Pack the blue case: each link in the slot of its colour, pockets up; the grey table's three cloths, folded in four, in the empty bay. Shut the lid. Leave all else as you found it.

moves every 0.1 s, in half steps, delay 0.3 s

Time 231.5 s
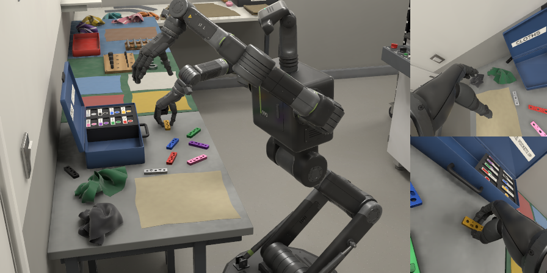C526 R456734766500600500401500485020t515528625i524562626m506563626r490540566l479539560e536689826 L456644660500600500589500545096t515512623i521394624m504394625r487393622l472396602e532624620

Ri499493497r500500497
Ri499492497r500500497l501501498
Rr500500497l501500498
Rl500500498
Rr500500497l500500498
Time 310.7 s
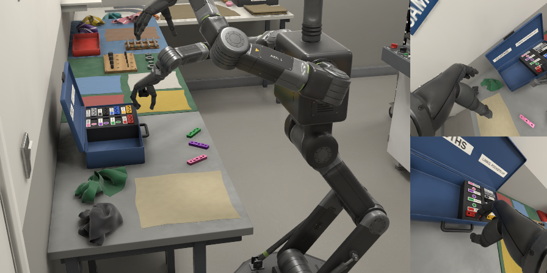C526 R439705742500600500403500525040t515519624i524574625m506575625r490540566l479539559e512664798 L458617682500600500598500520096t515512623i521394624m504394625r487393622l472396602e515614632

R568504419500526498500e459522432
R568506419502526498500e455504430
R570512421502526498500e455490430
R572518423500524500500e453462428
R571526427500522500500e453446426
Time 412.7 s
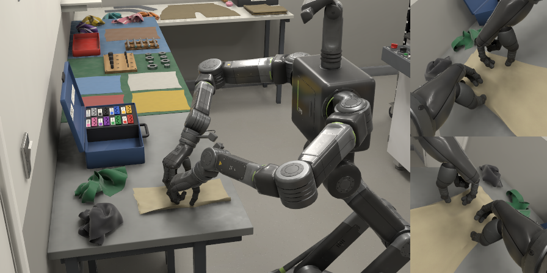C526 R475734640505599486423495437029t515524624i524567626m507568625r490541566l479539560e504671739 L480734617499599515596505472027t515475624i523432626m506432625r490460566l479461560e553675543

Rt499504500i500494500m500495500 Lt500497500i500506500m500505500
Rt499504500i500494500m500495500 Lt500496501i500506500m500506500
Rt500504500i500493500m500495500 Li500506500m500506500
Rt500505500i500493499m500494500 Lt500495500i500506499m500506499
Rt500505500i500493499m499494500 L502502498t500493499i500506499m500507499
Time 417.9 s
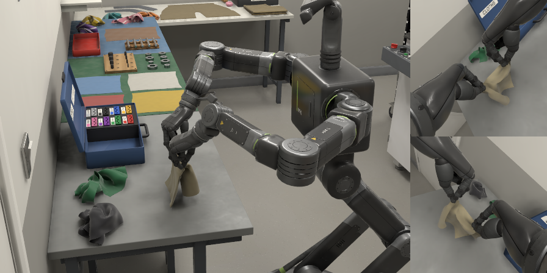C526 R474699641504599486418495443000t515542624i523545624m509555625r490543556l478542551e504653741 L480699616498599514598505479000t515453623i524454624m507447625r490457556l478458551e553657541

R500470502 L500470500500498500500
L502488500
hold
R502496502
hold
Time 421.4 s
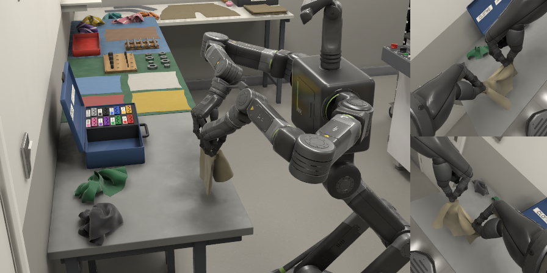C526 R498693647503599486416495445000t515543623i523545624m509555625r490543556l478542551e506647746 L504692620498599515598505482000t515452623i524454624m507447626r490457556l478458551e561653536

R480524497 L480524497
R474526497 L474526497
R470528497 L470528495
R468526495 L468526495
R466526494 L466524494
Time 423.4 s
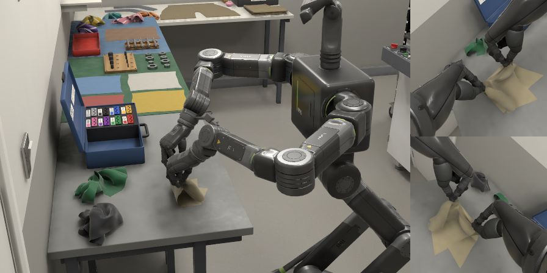C526 R471718641504599486416496445000t515543623i523545624m509555625r490543556l478542551e503662739 L477717615498599515598505482000t515452623i524454624m507447626r490457556l478458551e552666542

R470528495 L470528495
R468530497 L470528495
R468528497 L470528495
R468528497 L470526495e483506517
R474522497 L474522495
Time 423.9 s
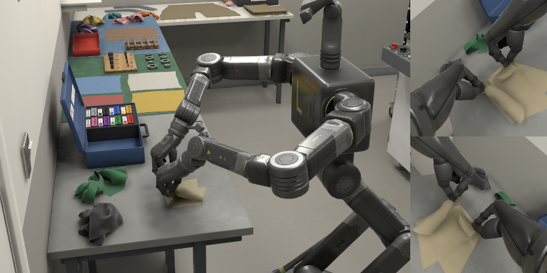C526 R464725640504599486416496445000t515543623i523545624m509555625r490543556l478542551e502665736 L469725613498599515598505482000t515452623i524454624m507447626r490457556l478458551e549669546

R480516497 L480514495
R490508500 L492508498
hold
L502500500
R500498502
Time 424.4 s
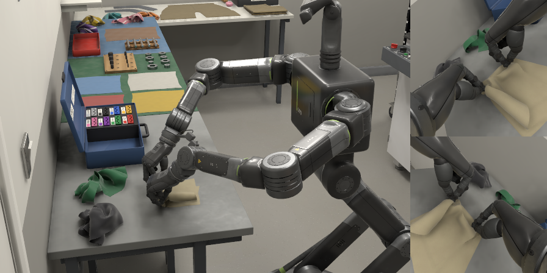C526 R456732638504599486416496445000t515543623i523545624m509555625r490543556l478542551e501669732 L462732612498599515598505482000t515452623i524454624m507447626r490457556l478458551e545672549

hold
Rt505530484i495487493m496485492 Lt505472483i494514492m498516490
Rt503519491i498496497m497492495r500499502l500499501 Lt503484491i497506497m499508494r500501502l500501501
Rt502498498i501511501m498504498r500499504l501498505 Lt501507500i500491501m500494499r500500505l501502505
Rt502484501i503522503m500511500r500498508l501497506 Lt501520502i501482501m501487500r500503509l500501505
Rt502480502i501517502m500511501r500499505l501498507 Lt501523503i501483501m500487501l501501504
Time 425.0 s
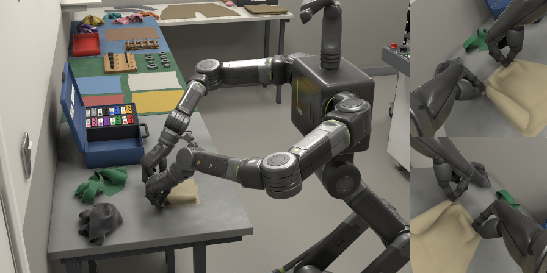C526 R456732638504599486416495445000t514543623i523544624m508556625r490543556l478542551e501669731 L461732612498599515598505482000t514451623i524454624m506448625r490457556l478458551e545672549

Rt501483503i500514501m500509502 Lm500490501l500500502
Rt500494501m500503501r500500502 Li499493500r500500502l500500502
Ll500500502
Rr500500502
Rr500500502
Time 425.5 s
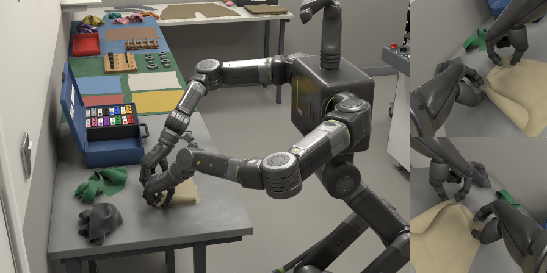C526 R456732638504599486416495445024t515527624i524564626m506567625r490541563l478539558e501669731 L461732612498599515598505482021t515471624i525436626m506434625r490460565l478460556e545672549

Ll501500501
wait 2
R502488502 L502488500l500501501
R502478504 L502480500
R504464508500502500500 L504468496498498500500
R505456514502504500500 L508462494498496500500
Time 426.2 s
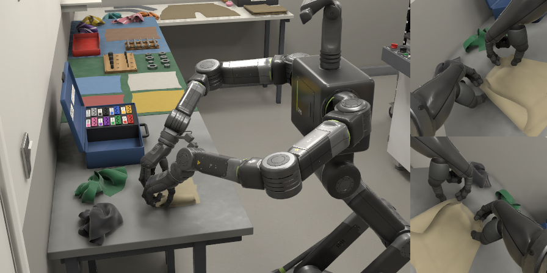C526 R456732638504599486416495445027t515526625i524568626m506568626r490541566l479539559e501669731 L461732612498599515598505482027t515474625i524433625m506433625r490460566l479460559e545672549

R507452524504506500500e501468516 L510456490498494500500
R509454530504508500500e503466520 L515456487496492498500
R510458535506510500500 L517456483494492498500
R510460539506510500500 L521458481494490498500
R510460541506512500500 L521460479494490498500
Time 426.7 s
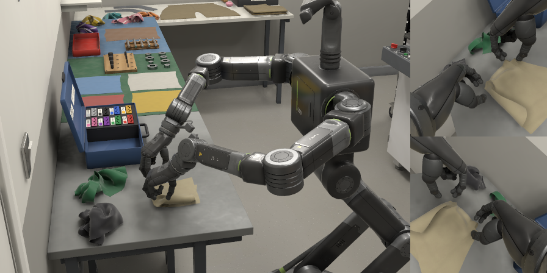C526 R456723642503599488415496448027t515526625i524568626m506568626r490541566l479539559e502664734 L462724610498599513599504485027t515474625i524433625m506433625r490460566l478461560e546668548

R512460541506512498500 L523460481494488498500
R510464535506510498500 L521462481494490496500
R509472526506506500500 L519466483494490496500
R505478520504506500500 L515472487494492498500
R505482516504504500500 L512480491
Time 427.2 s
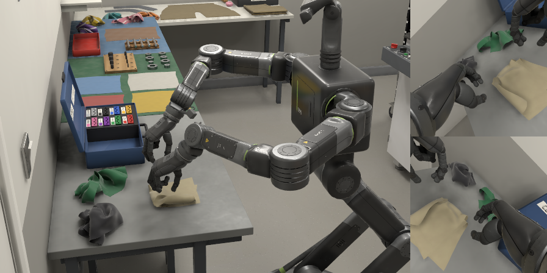C526 R458713652502600492410498457027t515526625i524568626m506568626r490541566l479539559e503657741 L468714605499600508600502494027t515474625i524433625m506433625r490460566l478461560e549663544

R504488510 L508488494498498500500
L504494498
R502498502500502500500
R502498502
hold
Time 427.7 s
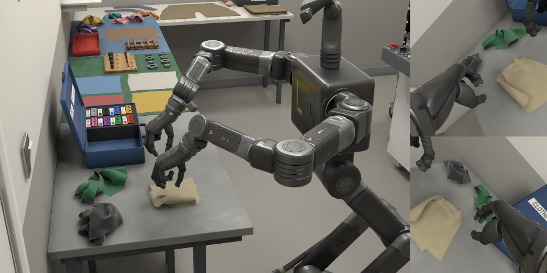C526 R459709656501600495408499460027t515526625i524568626m506568626r490541566l479539559e504654744 L470709602500600505600500499027t515474625i524433625m506433625r490460566l478461560e551659543

hold
R496498502 L507502514500498498500e492494508
R490498502 L515510529498496494500
R488498501 L520516543498496492500
R488498501 L524520549498496492500
R486498501 L526520551496494492500
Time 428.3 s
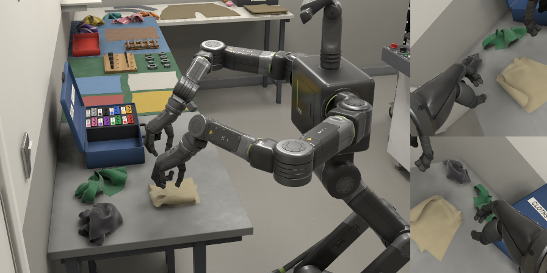C526 R459709656501600495408499461027t515526625i524568626m506568626r490541566l479539559e504654744 L471709603500600505600500499027t515474625i524433625m506433625r490460566l478461560e551659543

R486498501 L526520553496494492500
R486498501 L526518553496494492500
R484496501 L526520553498494492500
R484496501 L526520553498494492500e470502537
R484498501 L526520551498494492500
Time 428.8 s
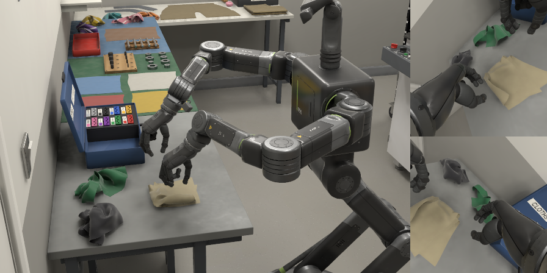C526 R455709656502600495408500461027t515526625i524568626m506568626r490541566l479539559e504655743 L476714615507600503600493504027t515474625i524433625m506433625r490460566l478461560e544660549

R488498501 L524520549498496492500
R490498502 L522526545498496492500
R494498500 L517536531498496494500
R496498500 L509546516
R498498500 L504546504
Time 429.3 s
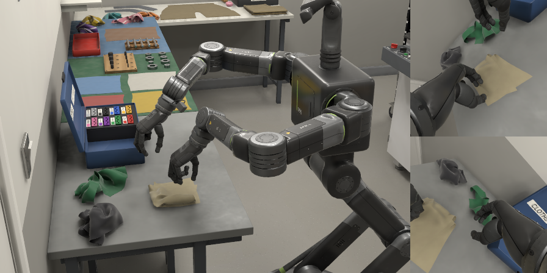C526 R451709656502600495408500461027t515526625i524568626m506568626r490541566l479539559e504655742 L482720628514599502599485509027t515474625i524433625m506433625r490460566l478461560e536662558

L502540500
R500498498 L502522500500500500500
hold
R502498500 L502498500
hold
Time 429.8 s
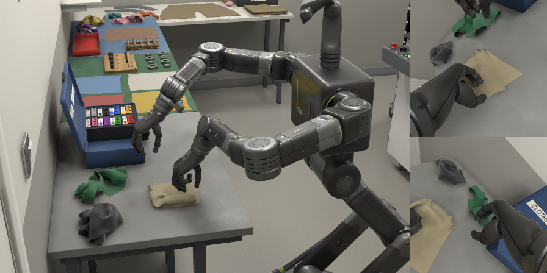C526 R449709657501600495408499461027t515526625i524568626m506568626r490541566l479539559e503655741 L484731632517598502598483511027t515474625i524433625m506433625r490460566l478461560e534668563

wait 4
Re500494500
Le498492500
R504496498
hold
hold
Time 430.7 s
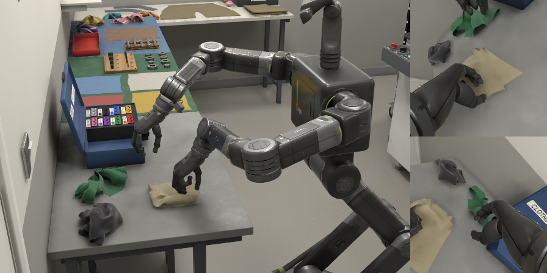C526 R449709657501600495408499461027t515526625i524568626m506568626r490541566l479539559e503655741 L484732632517598502598482511027t515474625i524433625m506433625r490460566l478461560e534668563

L504498494
L505498486
L505498478
L507498474
L507498472
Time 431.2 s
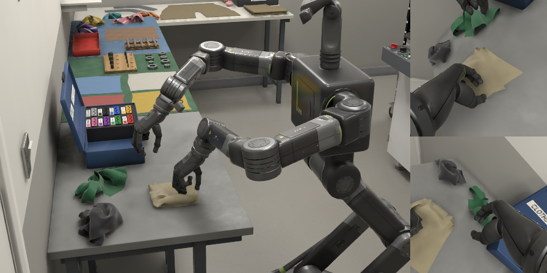C526 R449709656501600495408499461027t515526625i524568626m506568626r490541566l479539559e503654741 L484732632517598502598483511027t515474625i524433625m506433625r490460566l478461560e534667563

L507498470
L507498470
L507498470
L507498470
L509498470
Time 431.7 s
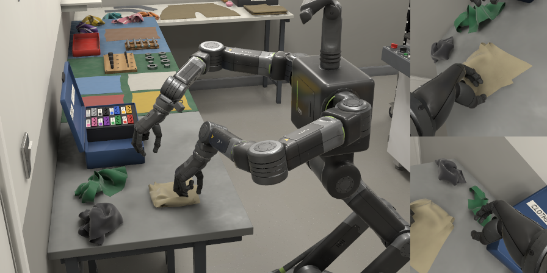C526 R449709656501600495408499461027t515526625i524568626m506568626r490541566l479539559e503654741 L486732625517598502598483511027t515474625i524433625m506433625r490460566l478461560e537667558

L509498470
L509500472
L507500472
L509500472
L509498470e517492483
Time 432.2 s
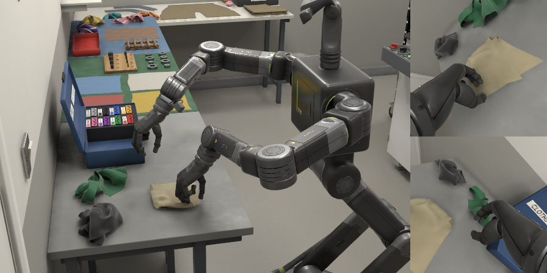C526 R449709656501600495408499461027t515526625i524568626m506568626r490541566l479539559e503654741 L487732618517598502598483511027t515474625i524433625m506433625r490460566l478461560e542667552

L509498472
L507498474
L509500476
hold
L502498494
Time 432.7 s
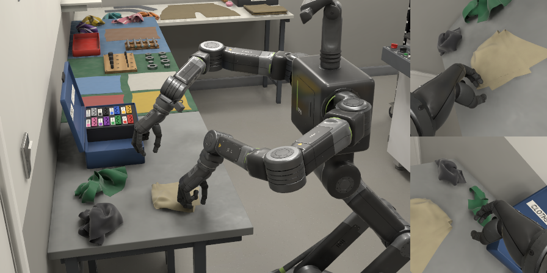C526 R449709656501600495408499461027t515526625i524568626m506568626r490541566l479539559e503654741 L489732611517598502598483511027t515474625i524433625m506433625r490460566l478461560e547666547

hold
hold
hold
R516504501500498498500 L502492500
R530510501502496496500 L502488500
R544518502504494496500 L500490502500502500500
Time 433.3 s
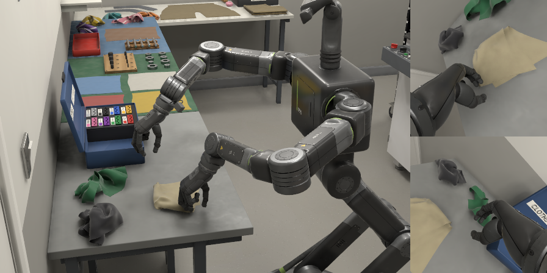C526 R449709656501600495408499461027t515526625i524568626m506568626r490541566l479539559e503654741 L490732608517598502598483511027t515474625i524433625m506433625r490460566l478461560e550666544

R552520502504492496500 L500494502
R556524503504492494500 L498494502500504500500
R556524503506492494500 L498494502
R556522505506492494500e502500504 L496496502500504500500
R556522503506492494500 L496500502500504500500
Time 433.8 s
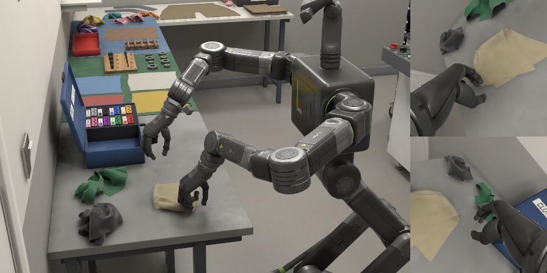C526 R458713657505600498410503456027t515526625i524568626m506568626r490541566l479539559e504655743 L490731608518598502598482510027t515474625i524433625m506433625r490460566l478461560e550666544

R556522503504494494500 L498502502500504500500
R558524503504494494500 L500506502
R556522503504492494500 L500508500500502500500
R556522503506492494500 L500510500
R554522502506492494500 L500508500
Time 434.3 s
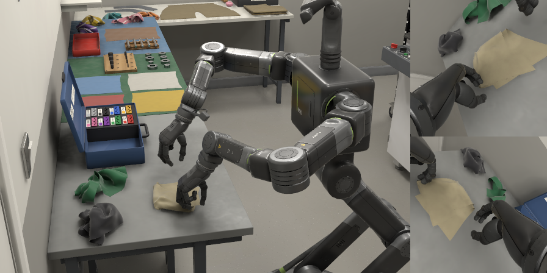C526 R472720658509600503413510451027t515526625i524568626m506568626r490541566l479539559e505657745 L488731608518598501598482507027t515474625i524433625m506433625r490460566l478461560e549665545

R554526502506494494500e498502496
R540534502504496496500 L502502500
R524542499502496498500
R510540500500498498500 L502502500
R504528500 L502502500
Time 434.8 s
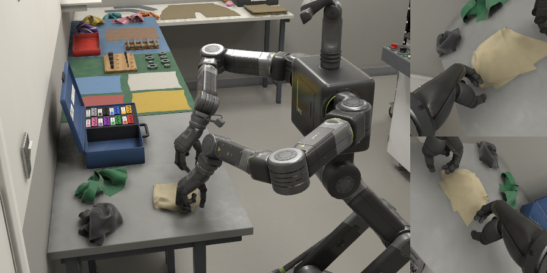C526 R486726659513599509417516447027t515526625i524568626m506568626r490541566l479539559e505659746 L488733608518598501598482506026t515474625i523433625m506433625r490460566l478461560e549667545

R502514502
R502504500 Lm500500501
hold
Li501499501
Lm500499500
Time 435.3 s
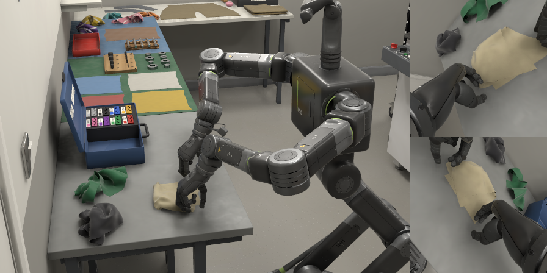C526 R488734659514599509418517446027t515526625i524567625m506568626r490541566l479539559e505663745 L488733608518598501598482506026t515474625i523433625m506433625r490460566l478461560e549667545

L502500502
L504500504
L506500508
L509500512
L509498514i500498501
L509498512500502500500
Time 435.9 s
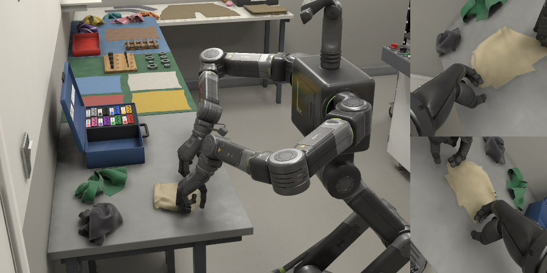C526 R488734659514599509418517446027t515526625i524567625m506568626r490541566l479539559e505663745 L488734608518598501598482506026t515474625i524434626m506432626r490460566l478461560e549667545

L508500510500504500500i499498500
L508500510500506500500
Ri499501500 L508500510
L508500508500504500500
L506498508500504500500
